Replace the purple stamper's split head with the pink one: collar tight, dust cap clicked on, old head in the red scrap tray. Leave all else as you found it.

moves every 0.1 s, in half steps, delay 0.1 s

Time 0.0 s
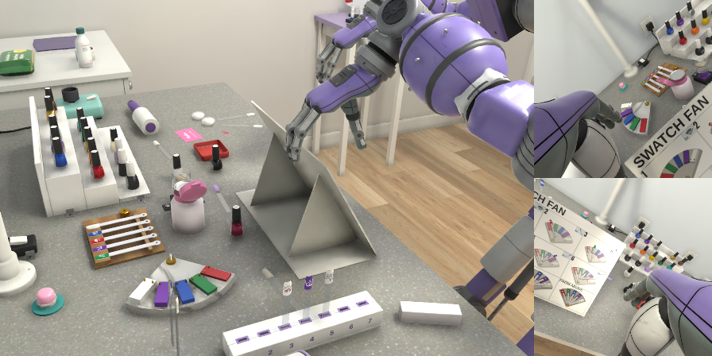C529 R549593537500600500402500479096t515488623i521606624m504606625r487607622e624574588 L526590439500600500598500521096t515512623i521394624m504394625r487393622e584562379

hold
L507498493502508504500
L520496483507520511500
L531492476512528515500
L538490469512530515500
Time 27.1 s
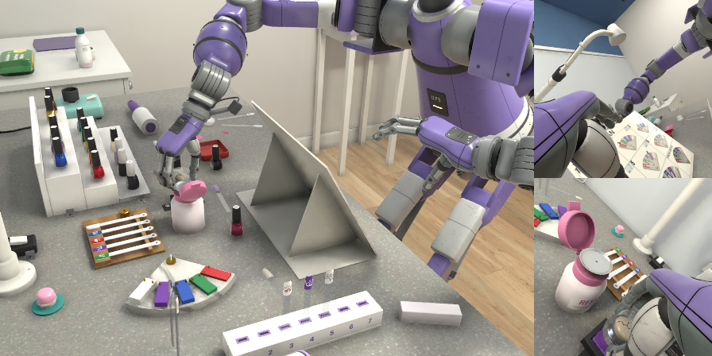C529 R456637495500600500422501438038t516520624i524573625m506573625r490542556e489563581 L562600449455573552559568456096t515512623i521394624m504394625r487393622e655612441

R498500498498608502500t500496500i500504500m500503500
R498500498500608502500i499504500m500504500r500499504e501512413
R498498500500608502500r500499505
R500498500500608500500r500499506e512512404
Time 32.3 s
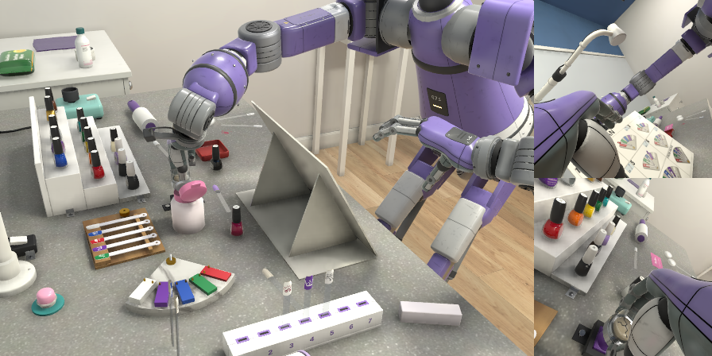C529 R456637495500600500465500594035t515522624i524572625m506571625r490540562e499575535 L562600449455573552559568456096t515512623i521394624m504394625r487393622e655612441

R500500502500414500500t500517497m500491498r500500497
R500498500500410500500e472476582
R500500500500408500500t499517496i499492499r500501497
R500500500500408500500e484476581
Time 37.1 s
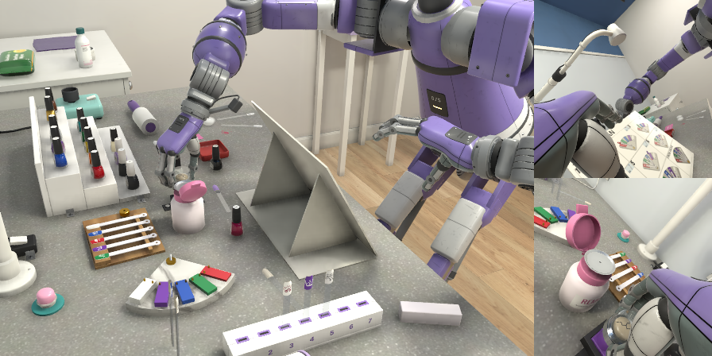C529 R456636495499600500433499426035t515521624i524572625m506572625r490542556e490565583 L562600449455573552559568456096t515512623i521394624m504394625r487393622e655613440

R500500500500554498500t500499500i500501500r500499500e498518482
R500502498500590500500t500499500i500502500m500502500
R498500498498606500500t501498500i500503500m500502500
R498498498498608502500t501495500i500505500m500505500r500500502e498510420
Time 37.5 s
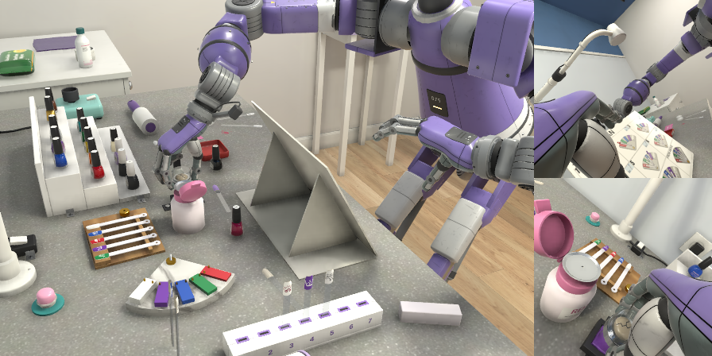C529 R456637495500600500408500461040t515519625i524574626m506574626r490542556e489568579 L562600449455573552559568456096t515512623i521394624m504394625r487393622e655613440

R498500500500608502500r500499505
R500500500502606500500t500498500r500499505e509508398
R502500500502606500500r500499506
R500498498502608502500r500499505e524514398
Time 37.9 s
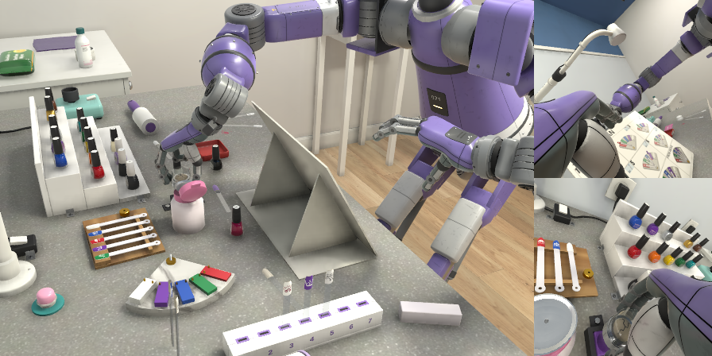C529 R456636495500600499408500538048t515515624i524578626m506578626r490541561e490571561 L562600449455573552559568456096t515512623i521394624m504394625r487393622e655612441

R500502500502610500500
R500498498500604500500t500504500i500496500m500496500r500500502
R502500500500580500500t500505500i500494500m500494500
R502500502502552500500t500505500
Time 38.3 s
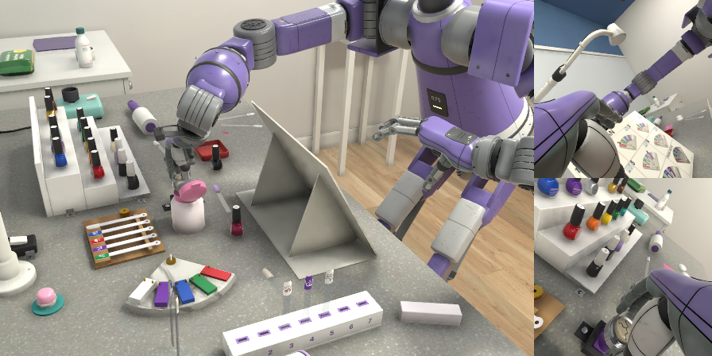C529 R456636495500600499461501592044t515517625i524576626m506576626r490540566e496575541 L562600449455573552559568456096t515512623i521394624m504394625r487393622e655612440

R502500502502526500500t500505500i500494500m500494500
Rt500501500i500498500m500499500
Rt500507499i499496499m500497499r500500499
Rt501514497i499494498m500494497r500500497
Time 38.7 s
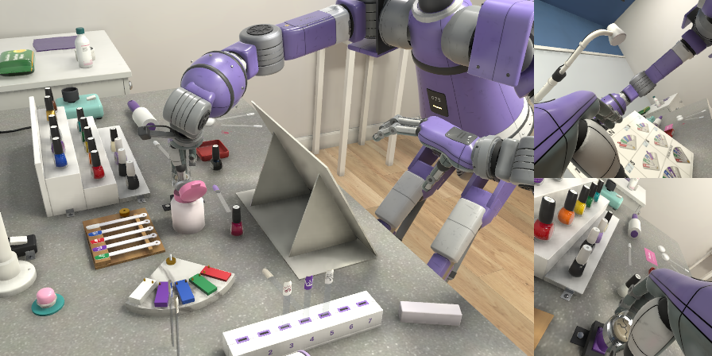C529 R456636495500600500478500597037t515519625i524572626m507572626r490540566e500576533 L562600449455573552559568456096t515512623i521394624m504394625r487393622e655612440

Rt501518496i499492498m499492497e500492500
Rr500500497e500484498
Rt501518496i499491498m500492498r500500497e500478496
Re500476496
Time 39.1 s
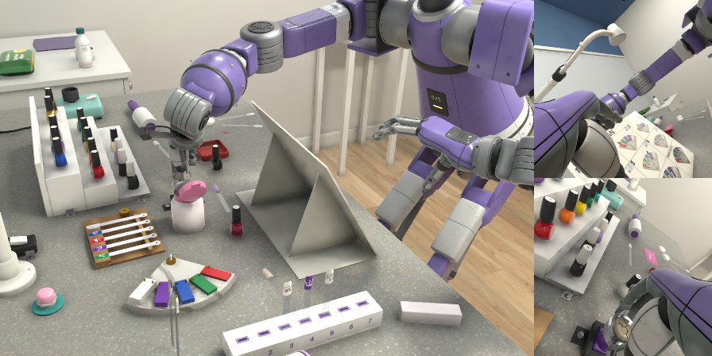C529 R456636495500600500477500597035t515521624i524571625m506571625r490540562e500575533 L562600449455573552559568456096t515512623i521394624m504394625r487393622e655612441

Rr500500497e501474494
hold
Rr500501497e503480494
hold
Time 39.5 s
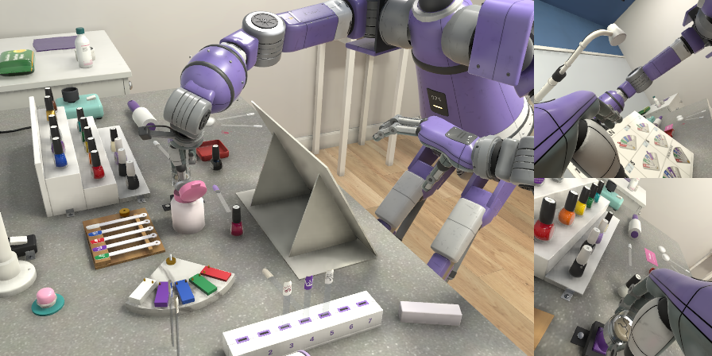C529 R456637495500600500477500597035t515521624i524571625m507571625r490540559e500570532 L562600449455573552559568456096t515512623i521394624m504394625r487393622e655612441

hold
Rt502517496r500501498
hold
hold
R500500500500472502500
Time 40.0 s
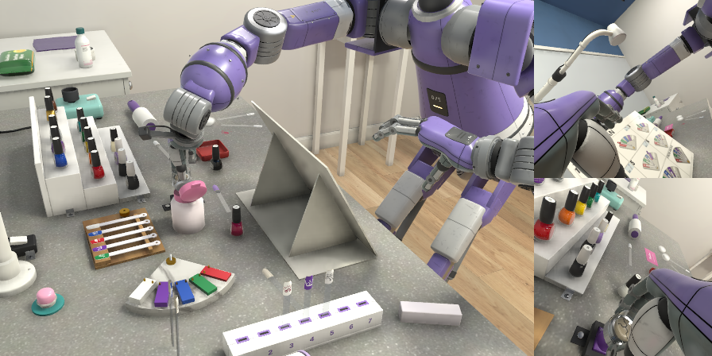C529 R456636495500600500477500597035t515521624i524571625m507571625r490542556e500568531 L562600449455573552559568456096t515512623i521394624m504394625r487393622e655612441

R498500500500444502500
R498498500500424500500
R500498500500414500500
R500500500500408500500e475460574
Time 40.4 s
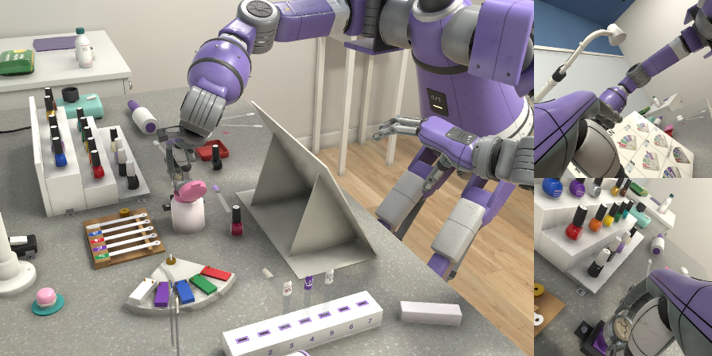C529 R456636495499600500452500588035t516521624i524571625m506571625r490542556e495564540 L562600449455573552559568456096t515512623i521394624m504394625r487393622e655612441

R500500500500408500500
R500498500500406500500
R500500500500408500500e487478576
R500500500500406500500
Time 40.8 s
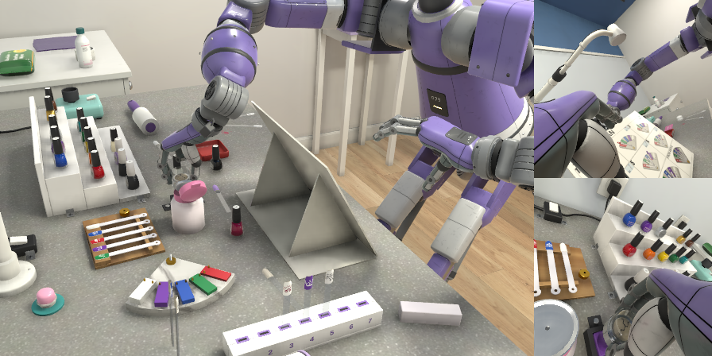C529 R456636495499600500404499528035t516521624i524571625m506571625r490542556e491557556 L562600449455573552559568456096t515512623i521394624m504394625r487393622e655612441

R500500500500406498500e493508588
R498500500500408498500
R498500502500410500500
R500498500498422500500
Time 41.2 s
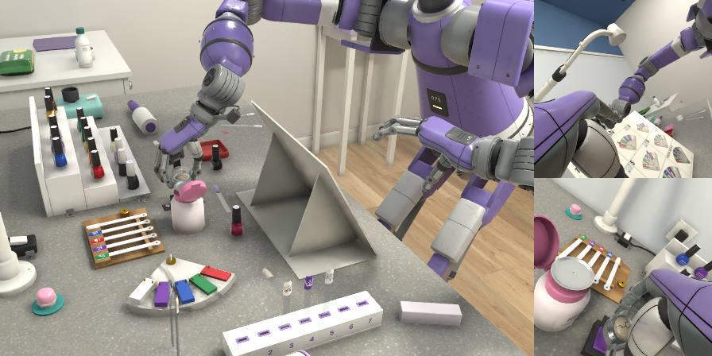C529 R456636495500600500405500468034t516521624i524571625m506571625r490542556e489557573 L562601449455573552559568456096t515512623i521394624m504394625r487393622e655612441

R498500500498440500500t500513497i499493499m500494498r500501500e502510532
Rt500504500i500498500m500498500
R498500500500502498500t500499500i500501500m500501500r500499500
R500500500500548498500t500499500i500501500m500501500r500499500e497524488
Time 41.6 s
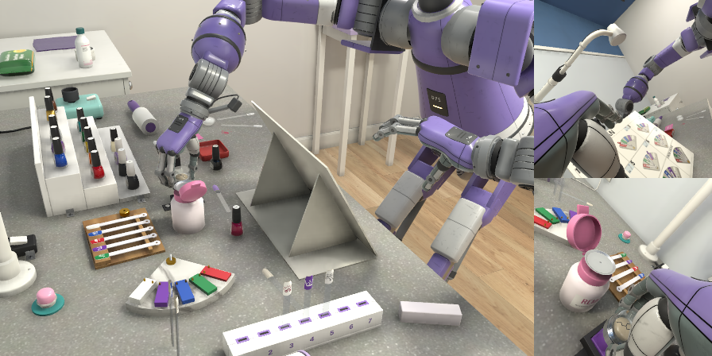C529 R456636495499600500434499425035t516521624i524572625m506571625r490543556e489558580 L562600449455573552559568456096t515512623i521394624m504394625r487393622e655612441

R500500500500588500500t500499500i500502500m500502500
R498500500500604502500t500498500i500502500m500502500
R498498498500608502500t500495500i500504500m500505500r500500502e500506417
R498500498500608500500t500496500i500504500r500499505
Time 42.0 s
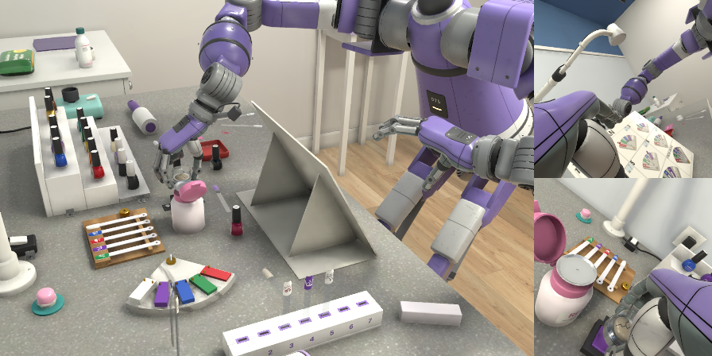C529 R456636495500600500405500469040t516519625i524574625m507574626r490542556e489562574 L562600449455573552559568456096t515512623i521394624m504394625r487393622e655613440

R500500498500608500500r500499505
R502504500500608500500r500499506e516516401
R500500500502606502500r500499505
R500498500502608502500r500499504e530522402
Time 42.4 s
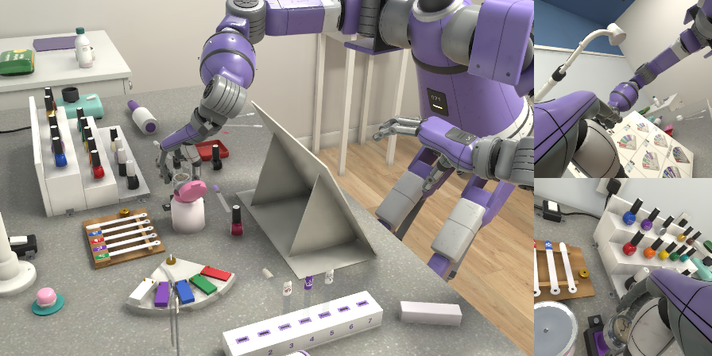C529 R456636495501600499407501537048t516515625i524578625m507579626r490541561e490565555 L562601449455573552559568456096t515512623i521394624m504394625r487393622e655612441

R502500500502604500500t499504500i500497500m500497500r500500503
R502498498500582500500t499505500i500495500m500494500
R504500500500556500500t500505500i499495500
R500500502500528500500t500505500i500495500m500494500
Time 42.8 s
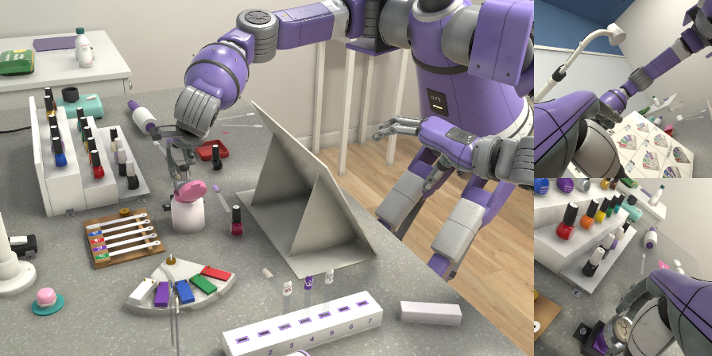C529 R456636495500600499465501594043t515518625i524575625m507576626r490540566e497570536 L562600449455573552559568456096t515512623i521394624m504394625r487393622e655612441

Rt500504500i500495500m500495500
Rt500506499i500497499m500497499r500500499
Rt501513498i499495499m500496498r500500497
R500502500500496500500t502518496i499493498m499493497
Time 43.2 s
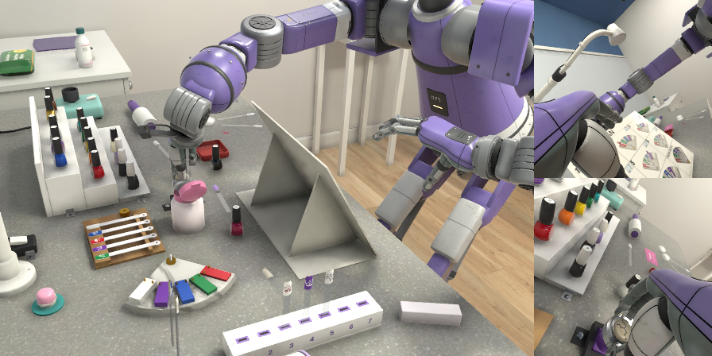C529 R456636495500600499477501597037t515519625i524571626m507571626r490540566e499572533 L562600449455573552559568456096t515512623i521394624m504394625r487393622e655612441

R500500500502474500500r500500497
R498500500502446502500t502518496i499490498m500491498r500500497e475474545
R498500500500424502500r500500497
R500500502500412500500r500500497
